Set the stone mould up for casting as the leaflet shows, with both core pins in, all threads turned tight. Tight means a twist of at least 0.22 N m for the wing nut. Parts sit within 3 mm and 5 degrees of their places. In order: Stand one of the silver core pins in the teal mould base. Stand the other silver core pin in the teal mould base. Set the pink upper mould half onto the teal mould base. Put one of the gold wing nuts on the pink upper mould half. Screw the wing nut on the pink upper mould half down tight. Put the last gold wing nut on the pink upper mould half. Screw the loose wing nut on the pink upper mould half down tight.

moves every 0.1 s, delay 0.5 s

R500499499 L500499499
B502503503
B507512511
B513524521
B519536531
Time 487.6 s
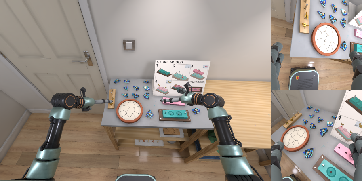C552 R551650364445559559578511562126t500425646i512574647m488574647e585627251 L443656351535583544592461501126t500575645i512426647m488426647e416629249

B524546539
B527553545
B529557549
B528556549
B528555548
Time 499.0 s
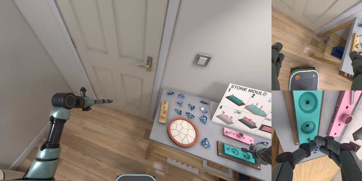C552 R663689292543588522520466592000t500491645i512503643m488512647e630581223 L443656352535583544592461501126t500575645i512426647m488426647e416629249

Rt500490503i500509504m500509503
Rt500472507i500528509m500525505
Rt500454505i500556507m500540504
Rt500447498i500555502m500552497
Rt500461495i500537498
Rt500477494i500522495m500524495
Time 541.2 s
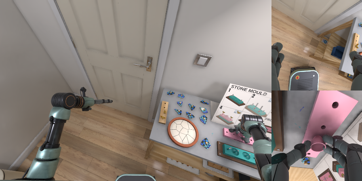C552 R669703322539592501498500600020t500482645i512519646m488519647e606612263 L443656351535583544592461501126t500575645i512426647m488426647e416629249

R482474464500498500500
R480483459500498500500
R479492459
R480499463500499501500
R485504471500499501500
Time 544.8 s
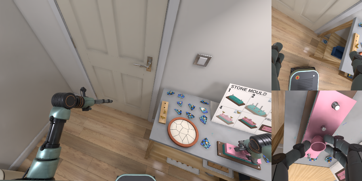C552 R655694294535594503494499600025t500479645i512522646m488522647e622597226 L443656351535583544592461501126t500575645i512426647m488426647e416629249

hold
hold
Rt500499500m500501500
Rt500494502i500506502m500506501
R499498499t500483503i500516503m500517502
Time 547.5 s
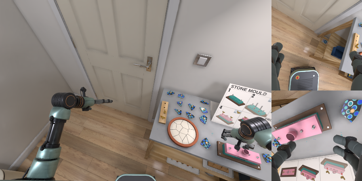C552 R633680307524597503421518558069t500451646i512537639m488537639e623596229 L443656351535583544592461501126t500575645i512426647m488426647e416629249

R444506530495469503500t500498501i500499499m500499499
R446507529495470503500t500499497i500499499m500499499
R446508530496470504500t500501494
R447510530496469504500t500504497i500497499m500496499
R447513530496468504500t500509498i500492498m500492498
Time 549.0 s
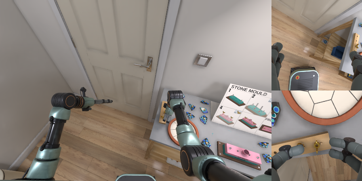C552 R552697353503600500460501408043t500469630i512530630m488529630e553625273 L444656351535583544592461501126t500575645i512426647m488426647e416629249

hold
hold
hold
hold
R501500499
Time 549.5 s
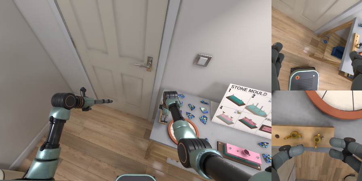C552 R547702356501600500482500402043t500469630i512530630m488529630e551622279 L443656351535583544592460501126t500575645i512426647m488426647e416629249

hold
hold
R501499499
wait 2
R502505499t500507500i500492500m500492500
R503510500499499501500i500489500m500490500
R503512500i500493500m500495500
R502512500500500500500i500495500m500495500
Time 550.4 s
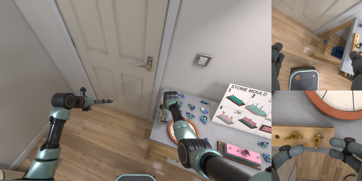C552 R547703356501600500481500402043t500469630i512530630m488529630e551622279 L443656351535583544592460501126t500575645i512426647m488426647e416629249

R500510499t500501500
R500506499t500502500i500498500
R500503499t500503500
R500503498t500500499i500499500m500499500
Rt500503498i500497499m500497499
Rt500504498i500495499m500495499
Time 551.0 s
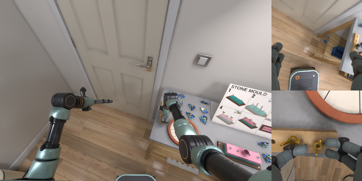C552 R548708356500600499482499402028t500476630i512521630m488522630e552621282 L443656351535583544592461501126t500575645i512426647m488426647e416629249

Rt500505499
R501501496t500501502i500502501m500502501
hold
Rt500500502
hold
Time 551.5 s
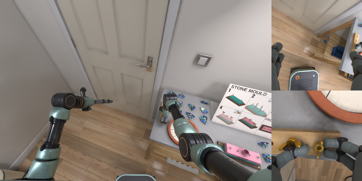C552 R548710357500600500482500402024t500478629i512519630m488519630e552620283 L444656351535583544592460501126t500575645i512426647m488426647e416629249

Rt500505500i500496500m500496500
Rt500507500i500495500m500495500
Rt500507499i500495500m500495500
Ri500495500m500495500
Rt500503500i500495500m500495500
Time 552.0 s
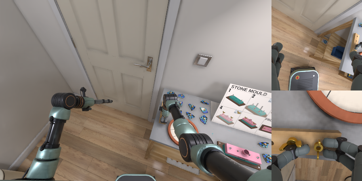C552 R548710357500600501482501402022t500479630i512518631m488518631e552620283 L444656351535583544592460501126t500575645i512426647m488426647e416629249

Rt500503500i500495500m500495500
Rt500499500i500499500m500499500
Rt500501498i500499499m500499499
Rt500503497i500498498m500498498
Rt500505497i500497498m500497498
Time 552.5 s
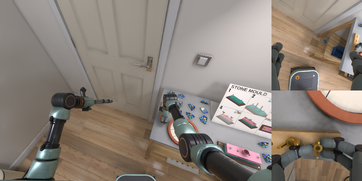C552 R548710356500600500482500402011t500485630i512514631m488514631e552620283 L444656351535583544592460501126t500575645i512426647m488426647e416629249

R501499499
R501493499500501500500t500505498i500496498m500496498
R503484497500503500500
R512474492500509500500
R523467487500516500500
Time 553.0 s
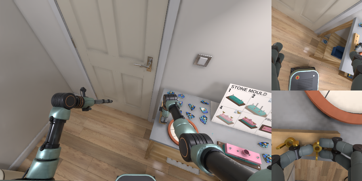C552 R548710356500600500482500402008t500485629i512511630m488511630e552620283 L444656351535583544592460501126t500575645i512426647m488426647e416629249

R535466481500519500500
R546471475500518500500
R553478471500516500500
R556483469500515500500
R557487469499514500500
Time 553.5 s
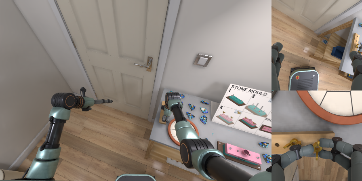C552 R552702354500600500473500404007t500486629i512511630m488510630e553623278 L444656351535583544592460501126t500575645i512426647m488426647e416629248

R558490469499513500500
R557492469500512500500
R556493469500511500500
R557494469500511500500
R555496470500511500500
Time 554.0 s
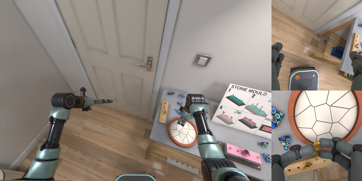C552 R577690341500600500445500416007t500486629i512511630m488510630e570629263 L443656351535583544592460501126t500575645i512426647m488426647e416629249

R557498469500512500500
R555499469500511500500
R555500469500511500500
R557501468500512500500
R556502469500512500500
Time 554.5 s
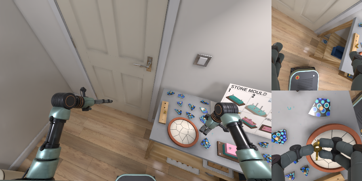C552 R607687325500600500428500430007t500486629i512511630m488510630e598621247 L443656351535583544592460501126t500575645i512426647m488426647e416629249

R555503469500512500500
R556506469500513500500
R555508469500515499500
R551510471500515499500
R544512475500515499500
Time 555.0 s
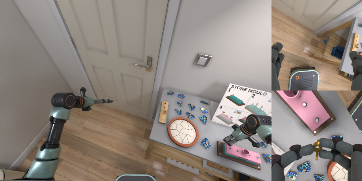C552 R637687309500600500415500447007t500486629i512511630m488510630e620603237 L443656351535583544592461501126t500575645i512426647m488426647e416629249

R532512481500513500500
R518509489500510499500
R508505494500506499500
hold
hold
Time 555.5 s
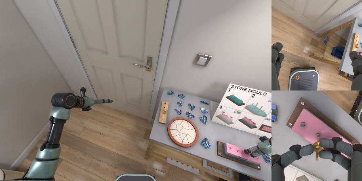C552 R666692294500600499404500470007t500486629i512511630m488510630e625594236 L443656351535583544592461501126t500575645i512426647m488426647e416629249

hold
hold
hold
Rt500504499i500495497
R497498500
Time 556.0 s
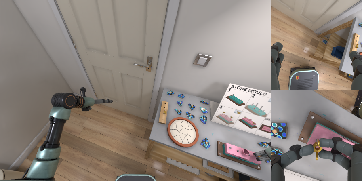C552 R673696289500600500401500483007t500486629i512511630m488510630e623598241 L443656351535583544592461501126t500575645i512426647m488426647e416629249

hold
hold
hold
R499500498501500500500
R499501497
R499501497501500500500
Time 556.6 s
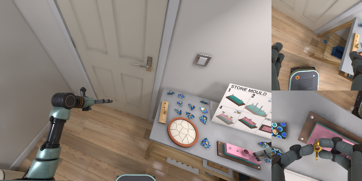C552 R673696290500600500401500483007t500486629i512511630m488510630e623598241 L443656351535583544592461501126t500575645i512426647m488426647e416629249

R499502498501500500500
R499502499
R499502499
R499503499
R499503499
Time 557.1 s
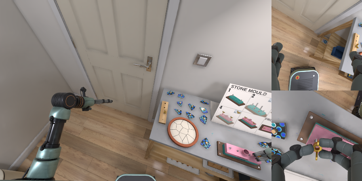C552 R673696289500600501401500483007t500486629i512511630m488510630e623598241 L443656351535583544592461501126t500575645i512426647m488426647e416629249

hold
R499500499500502500500
R499500499500513500500
R499499499501527500500
R499499499501542500500t500503498i500496498m500498499
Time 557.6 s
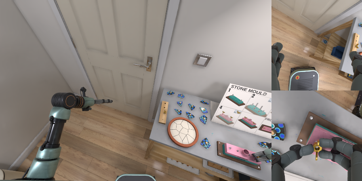C552 R673698289500600501401500483007t500486629i512511630m488510630e622599242 L443656351535583544592461501126t500575645i512426647m488426647e416629249

R499499499500552500500t500504498
R499499499500556500500t500503499m500498500
R500499499500557499500
R500499499500554499500
R500499499500547500500t500504498m500497499
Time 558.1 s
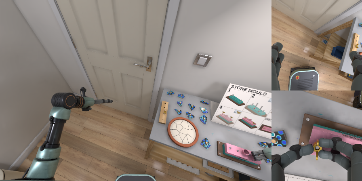C552 R673699289500600502401500510007t500486629i512511630m488510630e622600242 L443656351535583544592461501126t500575645i512426647m488426647e416629249

R500499499500529500500
Rt500505498
hold
R500499499501500500500
Rt500504498i500495498
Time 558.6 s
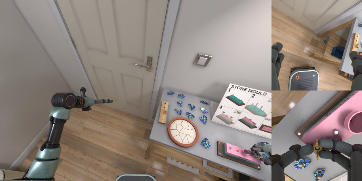C552 R673699289502600501453500588007t500486630i512510630m488510630e622600242 L443656352535583544592461501126t500575645i512426647m488426647e416629249

R500499499500500500500
hold
R500499499500501500500t500503498i500496498
R500500499500508500500t500501499i500499499m500499499
R500499499500514500500t500499500i500501500m500501500
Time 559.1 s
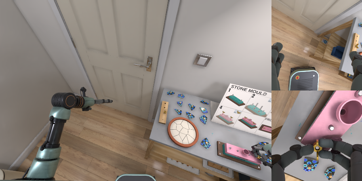C552 R673699289502600501469500595007t500486629i512511630m488510631e622600241 L443656351535583544592461501126t500575645i512426647m488426647e416629249

R500499499500510500500t500498500i500503500m500502500
R500498499500504500500t500497500i500504500m500504500
R500495499t500495500i500505500m500505500
R500493499t500488500i500514500m500513500
R499492500t500482503i500520502m500520502
R497491501t500482509i500525513m500525513
R497491503t500483514i500515513m500516513
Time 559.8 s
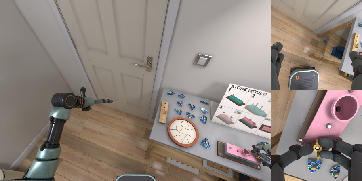C552 R673699289502600500482500598009t500485629i512511630m488512631e622600242 L443656351535583544592461501126t500575645i512426647m488426647e416629249

R498492504m500508509
R498495506i500504504m500504504
R497497508500500501500m500503502
R497498507
R497498506
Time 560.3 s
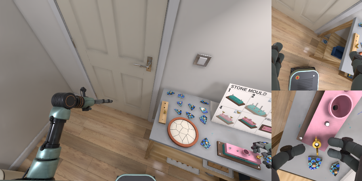C552 R673696289502600500483500599046t500468633i512531634m488531635e623597240 L443656351535583544592461501126t500575645i512426647m488426647e416629249

R497499505t500499499
R498499504t500499500
hold
hold
hold
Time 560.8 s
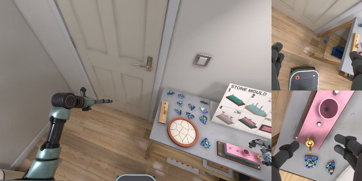C552 R672694293501600500483500599068t500457645i512542645m488543645e623598242 L443656351535583544592461501126t500575645i512426647m488426647e416629249

R492499500499500501500
R486499503
R484499508
R487498512
R494499515
R500499518
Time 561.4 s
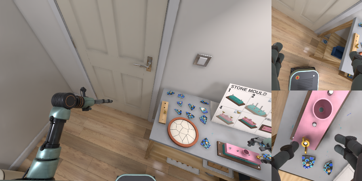C552 R672694295501600500483500599069t500456644i512542645m488543645e623598243 L443656351535583544592461501126t500575645i512426647m488426647e416629249

R507499516
R513498512t500504499 L499500500
R517498505t500505499
R519499497t500503500
R516500488
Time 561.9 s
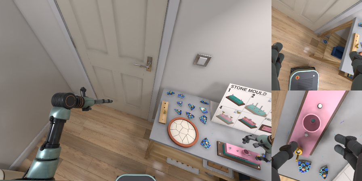C552 R666694299500600499483501598072t500453644i512542645m488543645e621600245 L443656352535583544592461501126t500575645i512426647m488426647e416629250

R510500482
R503499479
R496499480t500496500
R488499484t500495500
R482499489t500494500
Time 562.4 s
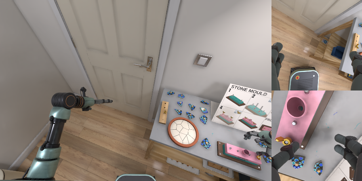C552 R673694304500600499483501599067t500458644i512542645m488543645e619601257 L443656351535583544592461501126t500575645i512426647m488426647e416629249

R478499497t500494500
R479499505
R485498513
R492499517
R500499518t500503500
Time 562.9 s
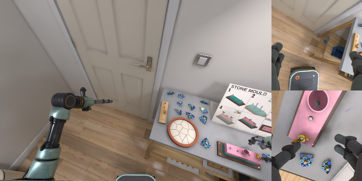C552 R674694296500600499483501598066t500459644i512542645m488543645e621599248 L443656351535583544592461501126t500575645i512426647m488426647e415629249

R507499516t500505501
R514499511t500506501
R518499505t500507501
R520499496t500506500
R516500489500499500500
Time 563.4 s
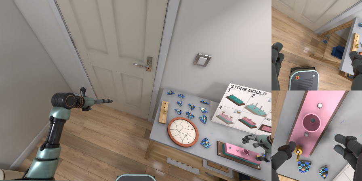C552 R666694300500600499483501598075t500451644i512542645m488543645e621601245 L443656352535583544592461501126t500575645i512426647m488426647e416629250

R511499482
R504498479t500498500
R495498479t500496500
R488499483t500495500
R482500489t500494500
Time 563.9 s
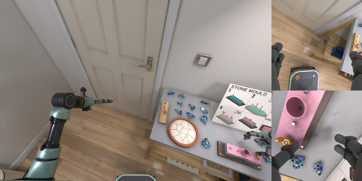C552 R673695304499600499483501599067t500458645i512542645m488543645e619601258 L443656351535583544592460501126t500575645i512426647m488426647e416629249

R479499497t500494500
R479499506t500495500
R485499512
R492499517
R499499518t500503500
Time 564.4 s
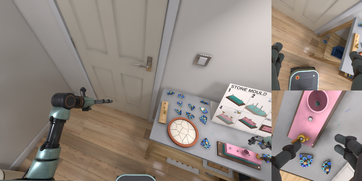C552 R674695296500600499482501598065t500460644i512542645m488543645e621600248 L443656351535583544592461501126t500575645i512426647m488426647e415629249

R507499516t500505500
R513499511t500506500
R518498504t500507500
R521499497t500506500
R516500489
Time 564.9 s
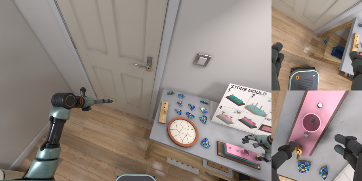C552 R666695300500600499483501598075t500451644i512542645m488543645e621601245 L443656352535583544592461501126t500575645i512426647m488426647e416629250

R511499483
R503499479
R495499479t500496500
R488499482t500495500
R482499488t500493500
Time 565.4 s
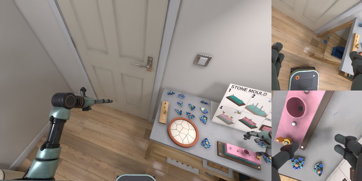C552 R673695304499600499483501599067t500458644i512542645m488543645e619601259 L443656351535583544592460501126t500575645i512426647m488426647e416629249

R479499497t500494500
R480499505t500496500
R485499512
R491499516
R500499517t500503500
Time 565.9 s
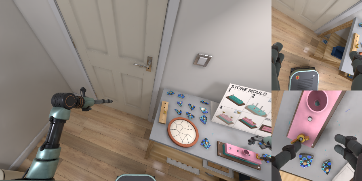C552 R674695296500600499482501598065t500460644i512542645m488543645e621600248 L443656351535583544592461501126t500575645i512426647m488426647e416629249

R508499516
R513499511t500505500
R517498505t500506500
R520499496t500505501
R517500489t500503501
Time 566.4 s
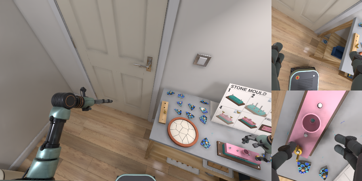C552 R666695300500600499483501598074t500451644i512542645m488543645e621601245 L443656352535583544592461501126t500575645i512426647m488426647e416629250

R511499483
R504498480
R497498481t500496500
R491499484t500495500
R491499490t500493500
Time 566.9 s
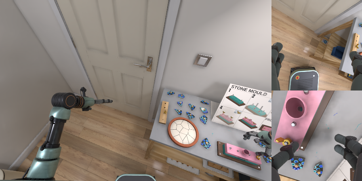C552 R673695304499600499483501599068t500457644i512542645m488543645e619601259 L443656351535583544592461501126t500575645i512426647m488426647e416629249

R494499495
Rt500495499
Rt500496499
hold
R498499498500503500500t500498500
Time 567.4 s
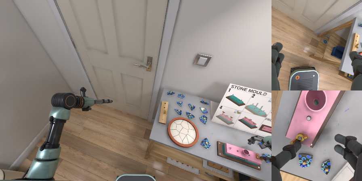C552 R674695297500600499483501598065t500460644i512542645m488543645e621600250 L443656351535583544592461501126t500575645i512426647m488426647e415629249

R502499497500519500500
R506499496500537500500
R506499496500549500500t500500501
R505499496500553500500
R503498498500551500500t500501500
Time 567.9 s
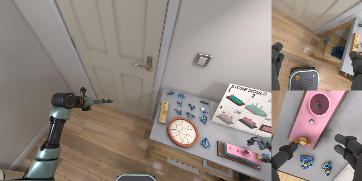C552 R673695296500600499482501598071t500454644i512542645m488543645e621600248 L443656351535583544592461501126t500575645i512426647m488426647e415629249

R501499500500546500500t500501500
R500499504500538500500t500502500
R498499508501528500500
R496499512501516500500t500503500
R494498515t500505500
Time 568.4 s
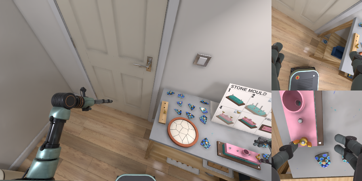C552 R676695295499600499544501590071t500454644i512542645m488543645e621600252 L443656351535583544592461501126t500575645i512426647m488426647e415629249

R494499516t500506500
hold
R494498515t500508499
hold
Rt500510499
